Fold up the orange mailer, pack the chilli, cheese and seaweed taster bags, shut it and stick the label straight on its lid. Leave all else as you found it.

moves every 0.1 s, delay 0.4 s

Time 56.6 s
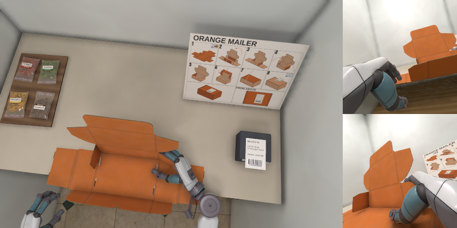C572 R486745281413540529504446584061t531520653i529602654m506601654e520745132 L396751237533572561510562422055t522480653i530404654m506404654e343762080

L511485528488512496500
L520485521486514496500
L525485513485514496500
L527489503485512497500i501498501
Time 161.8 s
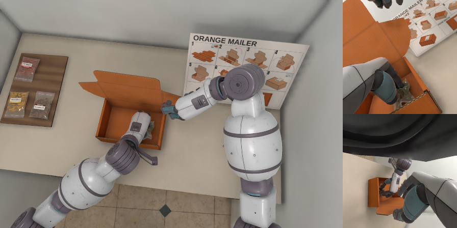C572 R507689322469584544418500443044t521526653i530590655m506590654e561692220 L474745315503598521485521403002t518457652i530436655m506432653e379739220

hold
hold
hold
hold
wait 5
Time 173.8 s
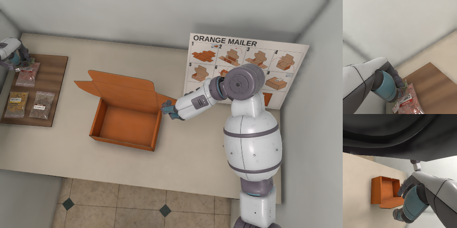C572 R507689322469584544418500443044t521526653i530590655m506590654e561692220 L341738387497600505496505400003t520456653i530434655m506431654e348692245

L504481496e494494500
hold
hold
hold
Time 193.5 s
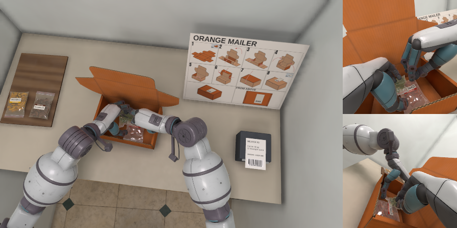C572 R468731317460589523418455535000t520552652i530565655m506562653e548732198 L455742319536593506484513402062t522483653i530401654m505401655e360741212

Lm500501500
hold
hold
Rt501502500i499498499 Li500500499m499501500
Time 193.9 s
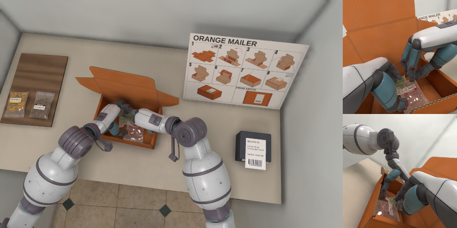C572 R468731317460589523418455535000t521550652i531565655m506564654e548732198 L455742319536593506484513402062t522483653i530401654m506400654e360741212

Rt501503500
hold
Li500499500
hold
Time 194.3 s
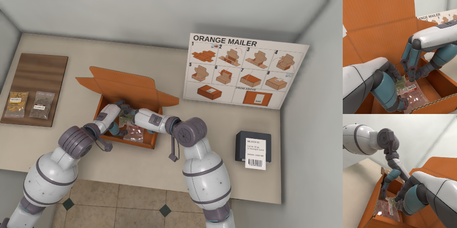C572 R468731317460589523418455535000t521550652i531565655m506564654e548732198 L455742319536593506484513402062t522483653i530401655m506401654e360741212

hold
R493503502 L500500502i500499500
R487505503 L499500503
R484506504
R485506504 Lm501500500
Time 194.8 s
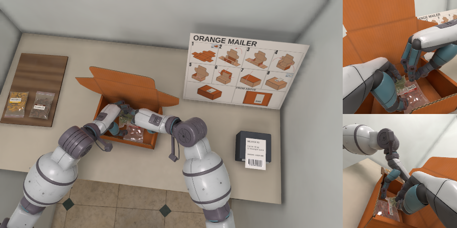C572 R468731317460589523418455535000t521551653i530565655m506564654e548732198 L455742319536593506484513402062t522483653i530401654m505401654e360741212

R488509503 L500500500
R491512502
R494515502
R497517501t501507498i500494498m500498499
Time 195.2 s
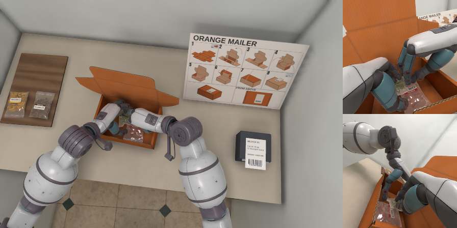C572 R464733318460589522418455535000t521551653i530565655m506564654e545732200 L455742320536593506484513402062t522483653i530401654m505401654e360741212

R498517501t503519493i499486495m500495497
R498516501t504530486i499478490m501491495
R499511501t505530486i498478490
L500499500m499501500
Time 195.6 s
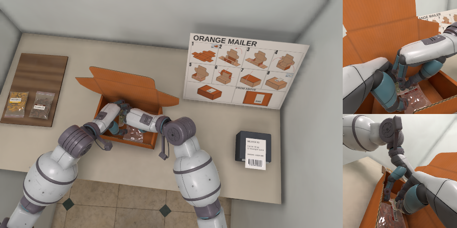C572 R460738319460589523418455535000t521551653i530565655m506564654e542734200 L455742320536593506484513402062t522483653i530401654m506401654e360741212

R500502500t506529487 L499494501e496497503
L498488502
L497485503
L497485503
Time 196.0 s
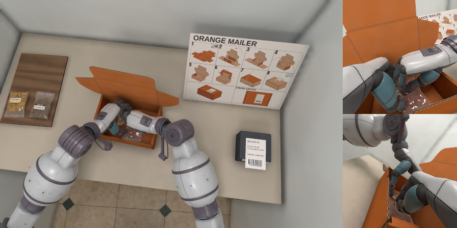C572 R459744319460589523418454535000t519553652i528564655m507562653e540736199 L455742320536593506484513402062t522483653i530401654m506400655e360741212

L496485502m501501499
L495486501
L494487500
L494487500
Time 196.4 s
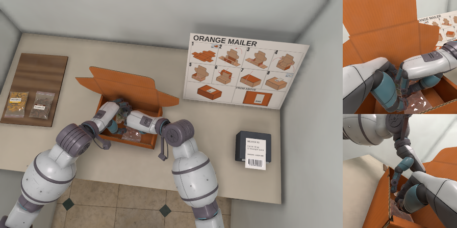C572 R459744319460589523418454535000t520554652i531563655m507562653e540736199 L454739320536593506484513402062t522483653i530400654m505400655e360740214

L493487500
L492487500
L492488500
L492488499
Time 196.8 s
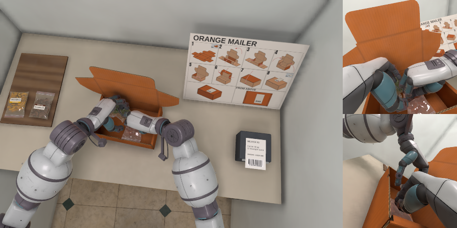C572 R459744319460589523418455535000t520554652i531563655m507562653e540736199 L452733321536593506484513402062t522483653i530400654m506400654e359737216

L492488499
L493489499
L495494500
hold
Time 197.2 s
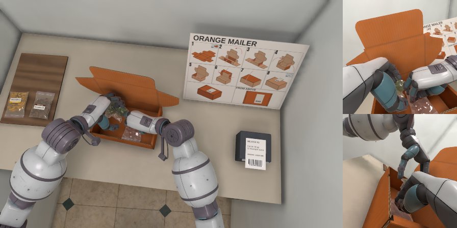C572 R459744319460589523418455535000t520554652i531563655m507562653e540736199 L448727321536593506484513402062t522483653i530400654m506401654e357735218

hold
hold
hold
Lm500499500
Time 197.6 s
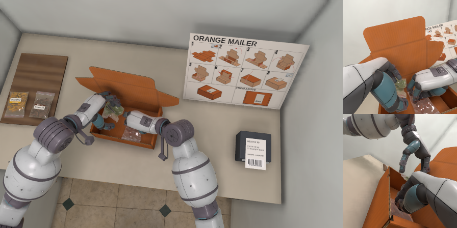C572 R459744319460589523418455535000t520554652i531563655m507562653e540736199 L446723320536593506484513402062t522483653i530400654m506401654e355734218

Lm500499501
hold
hold
Li500501500
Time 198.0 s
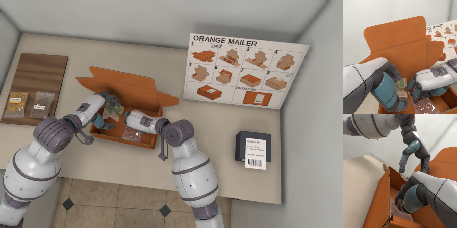C572 R459744319460589523418455535000t520554652i531563655m507562653e540736199 L446723321536593506484513402062t522483653i530400654m506401654e355734218

hold
hold
hold
hold
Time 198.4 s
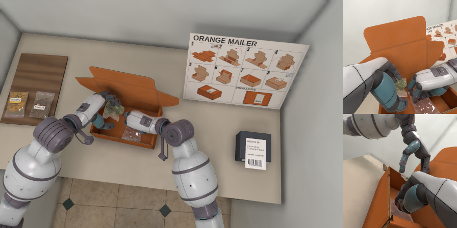C572 R459744319460589523418455535000t520554652i531563655m507562653e540736199 L446723321536593506484513402062t522483653i530400654m506401655e355734218

hold
Lm500500499
hold
hold
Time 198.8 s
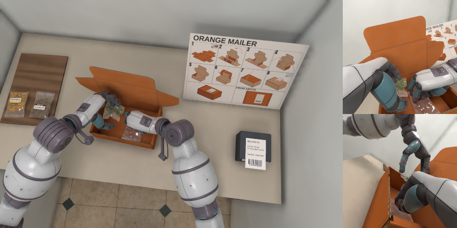C572 R459744319460589523418455535000t520554652i531563655m507562653e540736199 L446723321536593506484513402062t522483653i530401654m506401655e355734218

hold
Lm500499500
hold
hold
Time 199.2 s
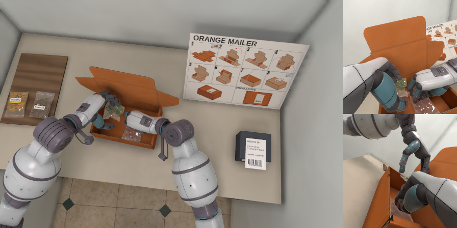C572 R459744319460589523418455535000t520554652i531563655m507562653e540736199 L446723321536593506484513402062t522483653i530401654m506401654e355734218

Lm500499501
hold
Li500501501
hold
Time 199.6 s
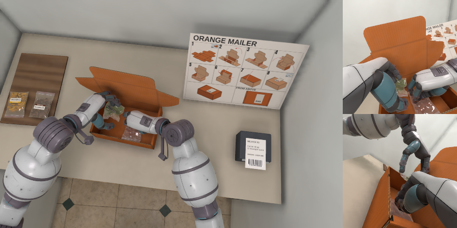C572 R459744319460589523418455535000t520554652i531563655m507562653e540736199 L446723321536593506484513402062t522483653i530401654m506401654e355734218

hold
hold
Lm500501499
Li500500499
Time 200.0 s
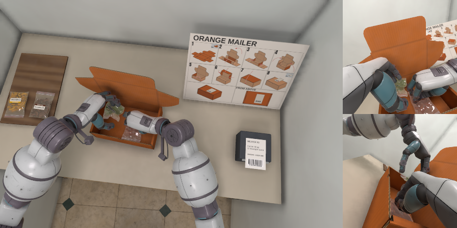C572 R459744319460589523418455535000t520554652i531563655m507562653e540736199 L446723321536593506484513402062t522483653i530401655m506400655e355734218

hold
hold
hold
hold
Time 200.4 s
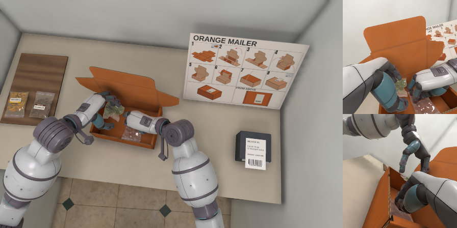C572 R459744319460589523418455535000t520554652i531563655m507562653e540736199 L446723321536593506484513402062t522483653i530401655m506400655e355734218

hold
Lm500499500
Lm500499501
hold
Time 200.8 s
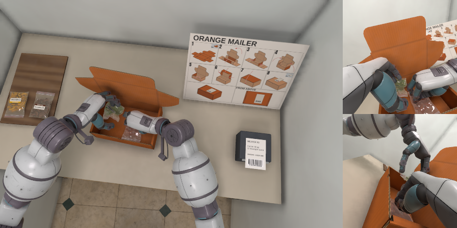C572 R459744319460589523418455535000t520554652i531563655m507562653e540736199 L446723321536593506484513402062t522483653i530401654m506401654e355734218

hold
hold
hold
hold
hold
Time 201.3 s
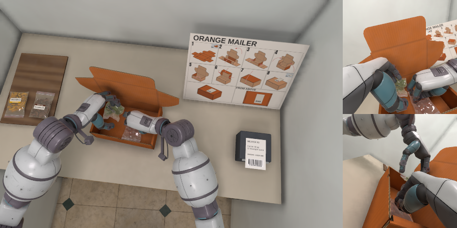C572 R459744319460589523418455535000t520554652i531563655m507562653e540736199 L446723321536593506484513402062t522483653i530401654m506401655e355734218

hold
Lt501489500i500487500
hold
Li500488500m500500499
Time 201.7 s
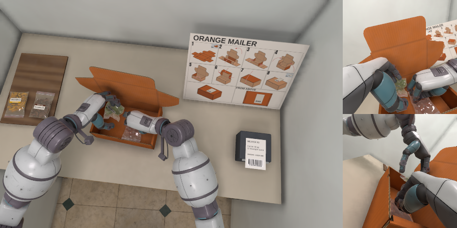C572 R459744319460589523418455535000t520554652i531563655m507562653e540736199 L446723321536593506484513402062t522483653i530401654m506401655e355734218

Li500493500
hold
hold
hold
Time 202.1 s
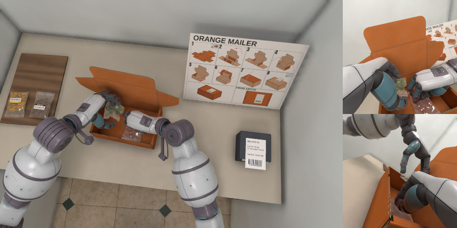C572 R459744319460589523418455535000t520554652i531563655m507562653e540736199 L446723321536593506484513402060t523476653i530391655m506400655e355734218

hold
hold
hold
R500494500 L500510499
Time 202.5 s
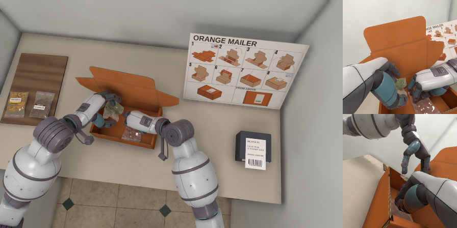C572 R459744319460589523418455535000t520554652i531563655m507562653e540736199 L446723321536593506484513402060t523473653i530384655m506401654e355734218

R500488500 L500520498
R500485500 L499525497
R499485501499500499500 L499524497
R497484502495498495500 L500525497
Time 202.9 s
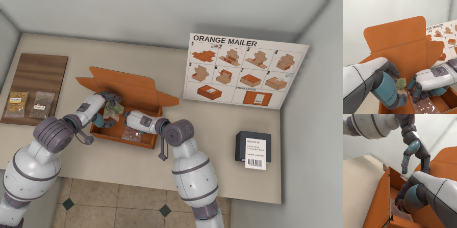C572 R459744319460589523418455535000t520554652i531563655m507562653e540736199 L446723321536593506484513402060t523472653i530384655m506400654e355734218

R496485502492497492500 L500525497
R498489502494498494500 L500524499
L500523500
R500500500 L500514500
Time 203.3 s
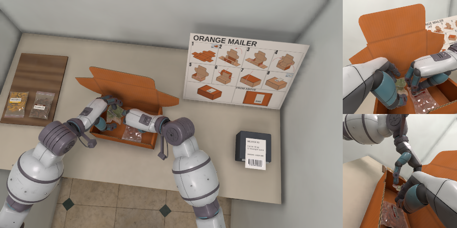C572 R459738319461589522418455535000t520554652i531563655m507562653e541734201 L445732320536593506484513402060t523472653i530384655m506400654e354738214

L501504499
Rt504525488i498482491m499494496 Lt500501501
Rt503518492i499487494m499496498
Rt502511495i499492496m499499499 Lt499501501
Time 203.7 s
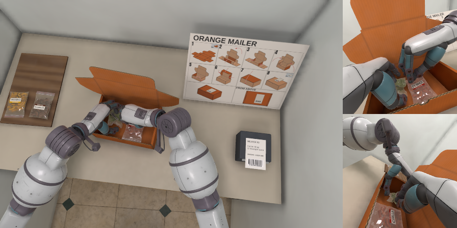C572 R458734320468594514413465536000t520554652i531563655m507562653e541728207 L445743319536593506484512402060t523472653i530384655m506400654e353741209

Rt501503498i499497499m500501501
Rt500497500i499501500m500503502 L500500500
Lt500499499
hold
